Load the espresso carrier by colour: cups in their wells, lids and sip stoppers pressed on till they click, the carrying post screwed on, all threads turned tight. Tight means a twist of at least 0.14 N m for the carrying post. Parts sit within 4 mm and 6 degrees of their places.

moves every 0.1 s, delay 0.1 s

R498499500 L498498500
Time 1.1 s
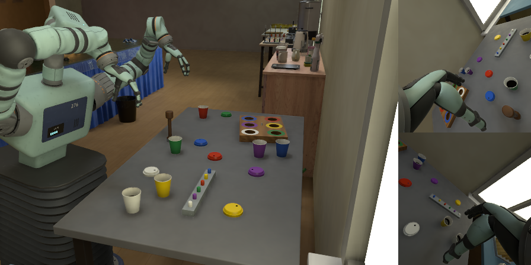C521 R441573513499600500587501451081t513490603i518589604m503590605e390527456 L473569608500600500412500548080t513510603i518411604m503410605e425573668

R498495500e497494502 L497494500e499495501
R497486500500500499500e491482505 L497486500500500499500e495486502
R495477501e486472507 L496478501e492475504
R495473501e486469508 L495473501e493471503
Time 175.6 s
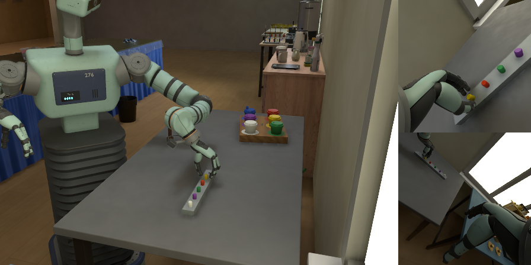C521 R379591458500600500589500454081t513490603i518589604m503590605e292574487 L504635510500600500403500524021t513478604i520444605m505445605e499599588

Lt500497500i500504500m500505500
Lt500497500i500504500m500504500
Lt500496500i500504500m500505500
Lt500496500i500505500m500505500
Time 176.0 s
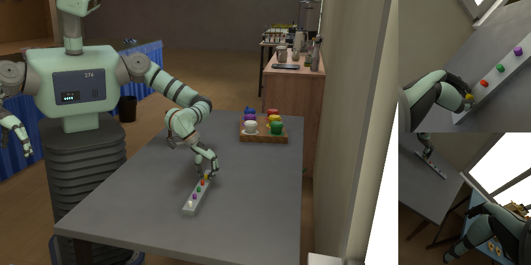C521 R379591458500600500589500454081t513490603i518589604m503590605e292574487 L504636510500600500403500524011t513474604i520449605m505451605e499600589

Lt500496500i500505500m500505500
Lt500501500i500505500m500501500
Li500505500m500499500
Lt500495499i500501499m500503499
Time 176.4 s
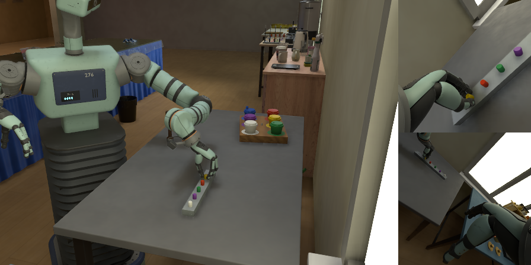C521 R379591458500600500589500454081t513490603i518589604m503590605e292574487 L504636510500600500403500524007t513474605i520454606m505453606e499600589

Lt501488497i499503498m500506498
Lt501490497i499501498m500504498
L499492501t501490497i499503499m499504498
L500483501t500490496i499505498m499505497
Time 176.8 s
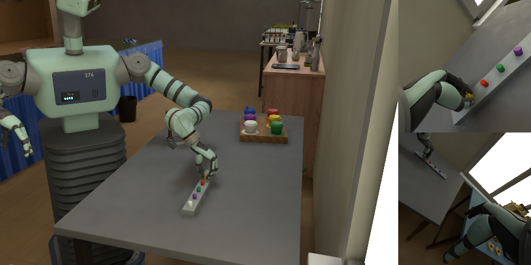C521 R379591458500600500589500454081t513490603i518589604m503590605e292574487 L504636510500600500403500524005t513471604i520453605m506454605e499600589

L500471502t500490497m499506497
L501462504t500490497i498506498
L507459512
L512461522t501488496m500506497
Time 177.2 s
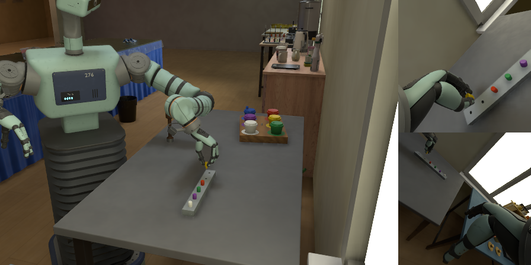C521 R379591458500600500589500454081t513490603i518589604m503590605e292574487 L505620512500600500403500524004t513471604i520453605m505455605e502593589

L519470533t501487496i499507498m500507497
L524481541t501485495i499508497m500508496
L527490545
L528496547e503492549
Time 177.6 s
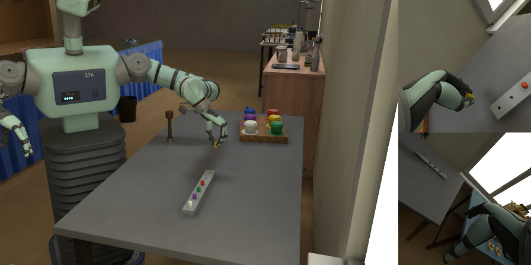C521 R379591458500600500589500454081t513490603i518589604m503590605e292574487 L514612526500600499403500524004t513470604i520454605m506454605e507586601

L527499547
L527500546
L527498546e492489546
L527498547e488494545
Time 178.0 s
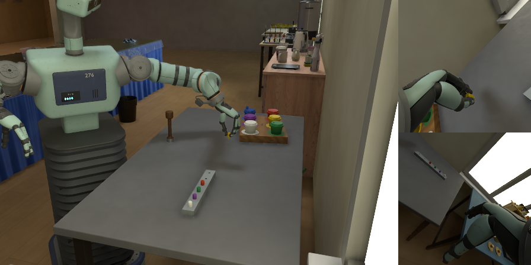C521 R379591458500600500589500454081t513490603i518589604m503590605e292574487 L528612549500600499403500524004t513470604i520454605m506454605e506580630

L527499547e486500539
L527500546e484509534
L527500546e482516530
L527499547e481517526
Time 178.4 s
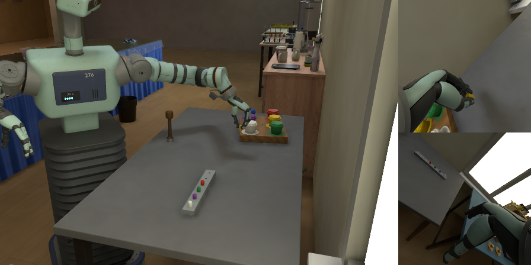C521 R379591458500600500589500454081t513490603i518589604m503590605e292574487 L539611567500600499403500524004t513470604i520454605m506454605e500581643

L527500548e482517521
L527500547
L527500547
L527500547
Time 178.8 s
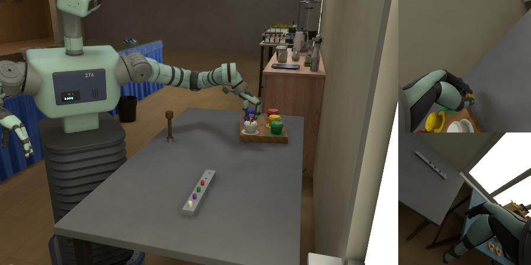C521 R379591458500600500589500454081t513490603i518589604m503590605e292574487 L551611587500600500403500524004t513470604i520454605m506454605e492588654

L526501546
L526501546
L526501546
L526502546
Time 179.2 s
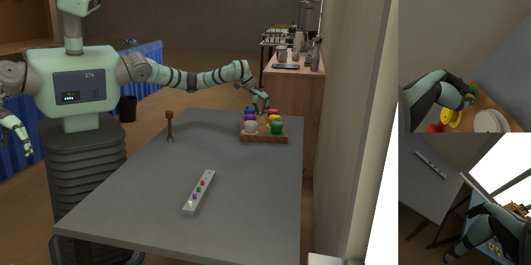C521 R380591458500600500589500454081t513490603i518589604m503590605e292574487 L564611608500600500403500524004t513470604i520454605m506454605e487591658

L526503545
L525504543
L521505537
L516504529
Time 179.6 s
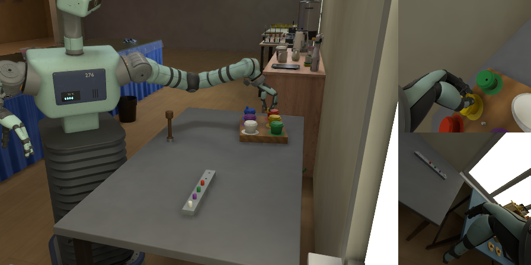C521 R380591458500600500589500454081t513490603i518589604m503590605e293574487 L576613629500600500403500524004t513470604i520454605m506454605e488590658

L511502520
L506501512
L502500505
hold
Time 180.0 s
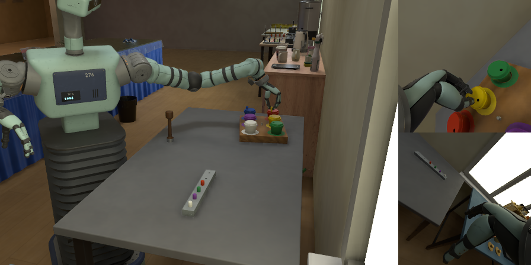C521 R380591458500600500589500454081t513490603i518589604m503590605e293574487 L580614635500600500403500524004t513470604i520454605m506454605e489589657

hold
hold
hold
L498498500
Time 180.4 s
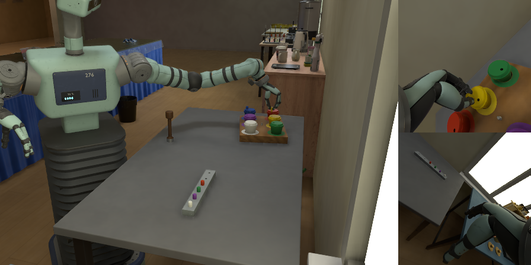C521 R380591458500600500589500454081t513490603i518589604m503590605e293574487 L580614635500600500403500524004t513470604i520454605m506454605e489589657

L497498500
hold
hold
L499498500
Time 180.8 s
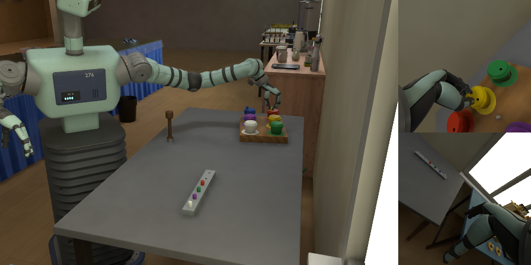C521 R380591458500600500589500454081t513490603i518589604m503590605e293574487 L580614635500600500403500524004t513470604i520454605m506454605e489590657

hold
L500500500
L500504500e501506495
L500507500
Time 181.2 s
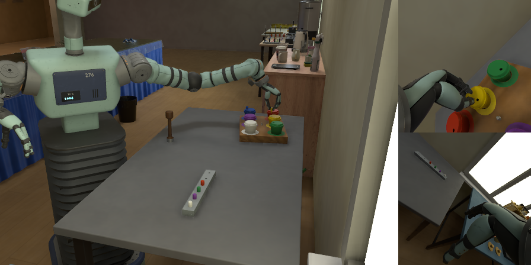C521 R380591458500600500589500454081t513490603i518589604m503590605e293574487 L580615635500600500403500524004t513470604i520454605m506454605e489590657

L501507501
L500505501
L499503501
L499502500
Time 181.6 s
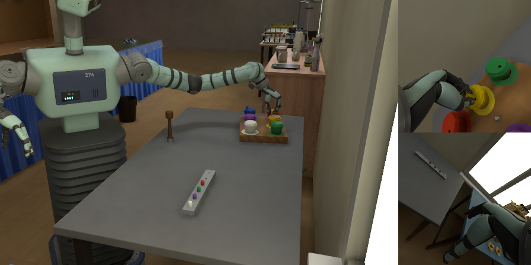C521 R380591458500600500589500454081t513490603i518589604m503590605e293574487 L581619635500600500403500524004t513470604i520454605m506454605e489592655

L499501500
L499500501
hold
hold
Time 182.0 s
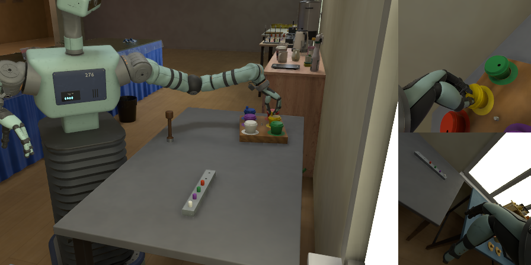C521 R380591458500600500589500454081t513490603i518589604m503590605e293574487 L581620635500600500403500524004t513470604i520454605m506454605e489593655

L498498500
hold
hold
L499499500t501492498i499504499m499504498
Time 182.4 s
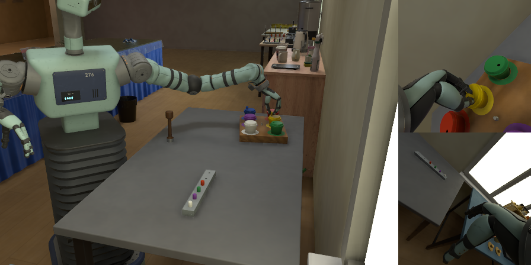C521 R380591458500600500589500454081t513490603i518589604m503590605e293574487 L581620635500600500403500524004t513470604i520454605m506454605e489593655

L499501500t501500500i500501500m500501500
Lt500501500i500499500m500499500
L499499501t499501500i500498500m500498500
Lt499501500i500498500m500497500
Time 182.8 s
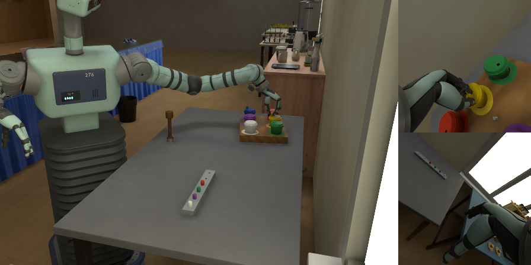C521 R380591458500600500589500454081t513490603i518589604m503590605e293574487 L581621635500600500403500524007t514473605i521453606m506454606e489593655

Lt500502500i500497500m500497500
L498495500t500508500i500490500m500488500
L498492499t500509500i499488500m500487500
L498490499t499506500i500491500m500491500
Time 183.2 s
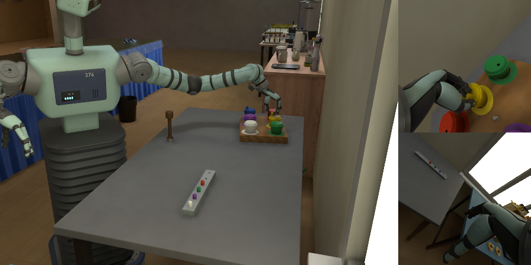C521 R380591458500600500589500454081t513490603i518589604m503590605e293574487 L581620635500600500403500524018t513477605i521446606m506446605e489593655

L498489500i500496500
L498490500
L498491500m499500500
hold
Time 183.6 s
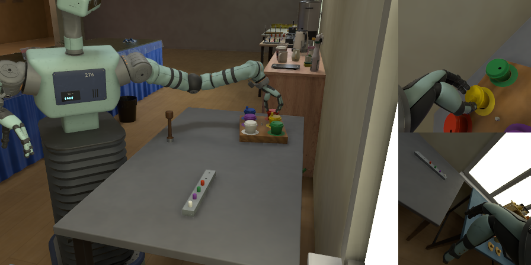C521 R380591458500600500589500454081t513490603i518589604m503590605e293574487 L580616634500600500403500524029t513481605i520440606m506440605e489591656

L499497500
hold
hold
L503498500
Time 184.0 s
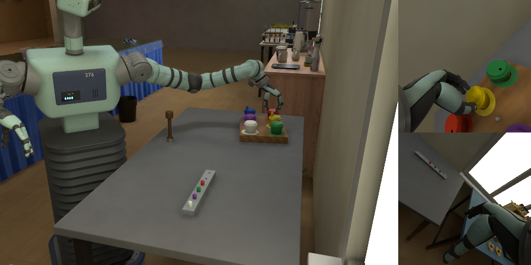C521 R380591458500600500589500454081t513490603i518589604m503590605e293574487 L580616634500600500403500524029t513481605i520440606m505440606e489591656

L507498500
L510499499
L511500498
L509502499
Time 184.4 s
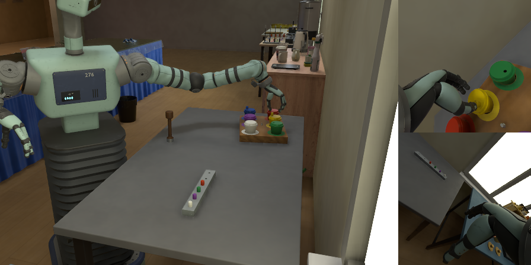C521 R380591458500600500589500454081t513490603i518589604m503590605e293574487 L584616634500600500403500524029t513481605i520440606m505440606e492590653

L505504500
L501505500
L499507501
L499510501
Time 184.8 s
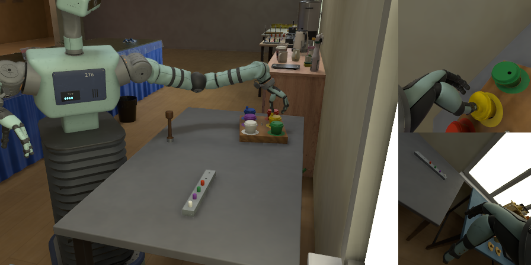C521 R379591458500600500589500454081t513490603i518589604m503590605e293574487 L586617633500600500403500524029t512481605i520440606m505440606e494589651

L500513502
L501514502t501501500
L501514502
L501514503t502504501
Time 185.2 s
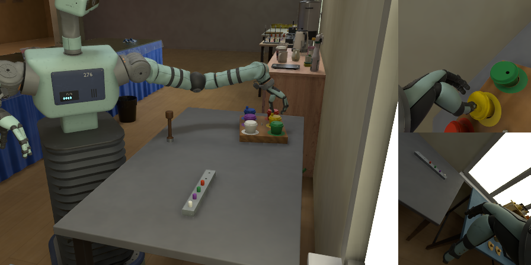C521 R378591458500600500589500454081t513490603i518589604m503590605e293574487 L586618633500600500403500524027t512479603i520440606m505440606e494589650

hold
Lt502505502
Lt502505502
hold
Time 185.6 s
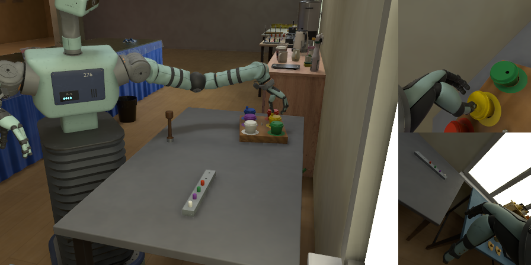C521 R379591458500600500589500454081t513490603i518589604m503590605e293574487 L586618633500600500403499524027t512479603i520440606m505440606e494589650

L502515503t503506503
L502517503
L501518502t503507502
hold
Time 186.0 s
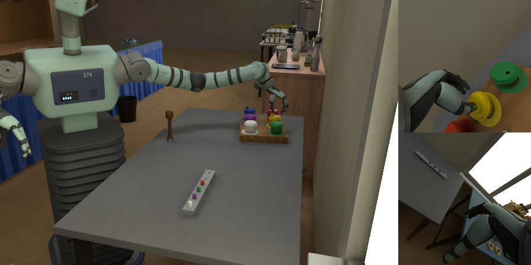C521 R378591458501600500589499454081t513490603i518589604m503590605e293574487 L586618633500600500403500524028t512480605i520440606m505440606e494589650

L501519504t504507501
L502519506
L502519505
hold
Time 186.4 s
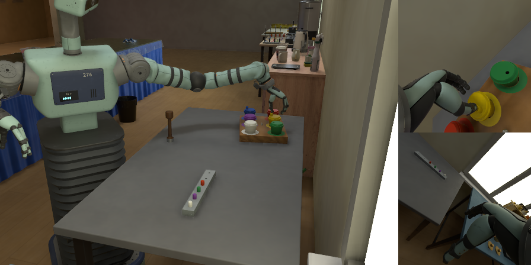C521 R378591458501600500589499454081t513490603i518589604m503590605e293574487 L586618633499600501403499524030t512482604i520440606m505440606e495589649

L501518503t504504502
hold
Lt504501501
Lt504499500
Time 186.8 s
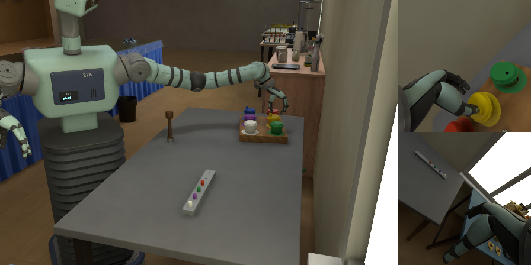C521 R378591458501600500589499454081t513490603i518589604m503590605e293574487 L586618633499600501403499524034t512486606i520440606m505440606e495589649

L501517504t504498500
L501508504t504497500
L502497503t504497500
L502489502t503496500
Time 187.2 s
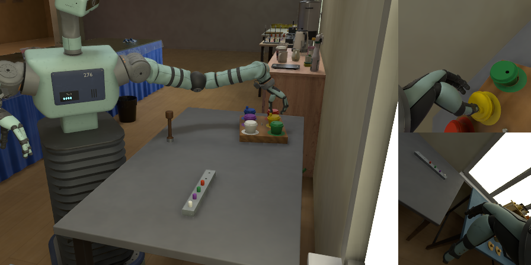C521 R379591458500600500589500454081t513490603i518589604m503590605e293574487 L586618633498600501403498524032t514485605i520440606m505440606e495588650

L499482500t500497500
L494479496t497498500
L490481490
L485489479
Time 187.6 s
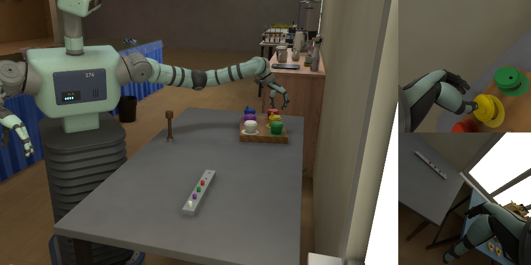C521 R379591458500600500589500454081t513490603i518589604m503590605e292574487 L585610631500600500403500524029t514481605i520440606m505440606e494586652

L480496469
L475499461
L471499456
L470499454
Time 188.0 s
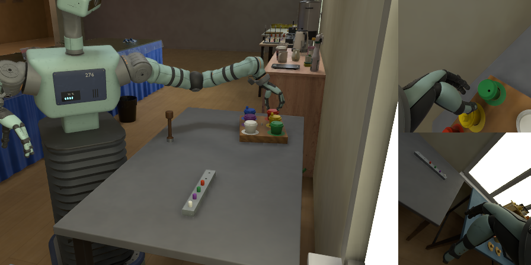C521 R380591458500600500589500454081t513490603i518589604m503590605e293574487 L577610617500600501403500523029t513481605i520440606m505440606e492589654

L470498454
L470498454e505500493
L470499454
L471499454
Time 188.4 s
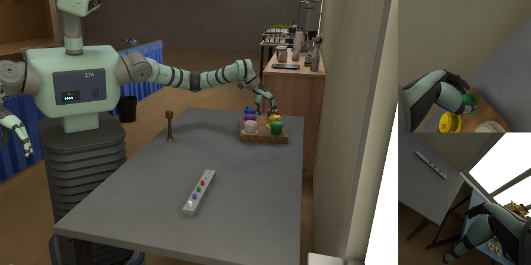C521 R379591458500600500589500454081t513490603i518589604m503590605e293574487 L564610597501600501403500523029t513481605i520440606m505440606e492589654

L471498454
L471498454
L470498454
L470498453e517487475
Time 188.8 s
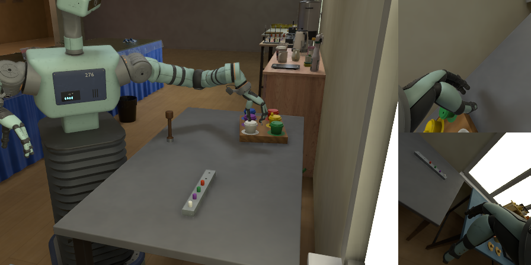C521 R380591458500600500589500454081t513490603i518589604m503590605e292574487 L551610576501600501403500523029t513481605i520440606m505440606e496585648

L471499453e517488470
L471498454e517487466
L471497455e515493463
L471498455e513502458
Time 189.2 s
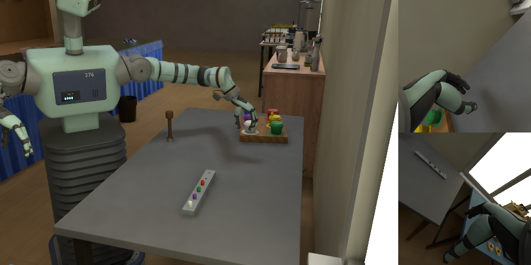C521 R380591458500600500589500454081t513490603i518589604m503590605e292574487 L538610555500600501403500523029t513481605i520440606m505440606e504579636

L471498454e510508453
L471498454e506512450
L471497454e502513448
L471498455e499512447
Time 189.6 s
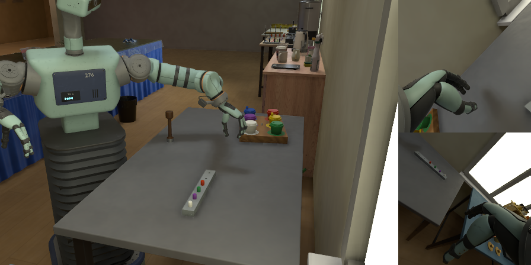C521 R380591458500600500589500454081t513490603i518589604m503590605e292574487 L526610535500600501403500523029t513481605i520440606m505440606e508581617

L471498455e495510447
L471498455e491508447
L471500455e488507449
L472506457e484510452
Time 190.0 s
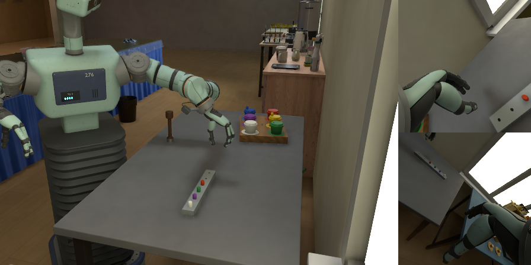C521 R379591458500600500589500454081t513490603i518589604m503590605e292574487 L513610514500600501403500523029t513481605i520440606m505440606e506585594

L473514459
L476524463
L479531468
L483532475
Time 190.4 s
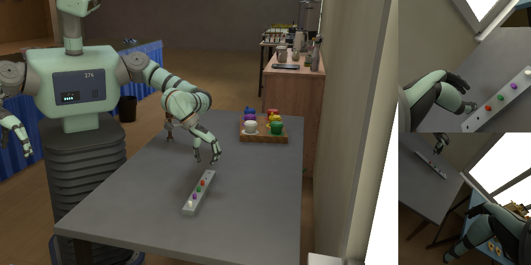C521 R379591458500600500589500454081t513490603i518589604m503590605e292574487 L501620494500600501403500523029t513481605i520440606m505440606e495592571

L488528483
L494520491
L498512498
L499505501
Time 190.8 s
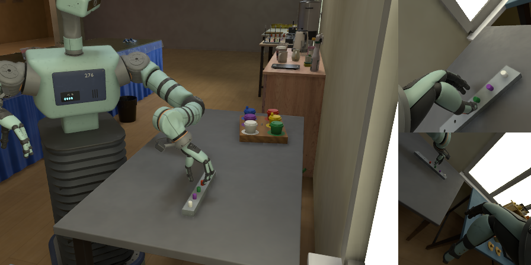C521 R379591458500600500589500454081t513490603i518589604m503590605e292574487 L497630489500600500403500524029t513481605i520440606m505440606e491596567

hold
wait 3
L501499502
L501499503
hold
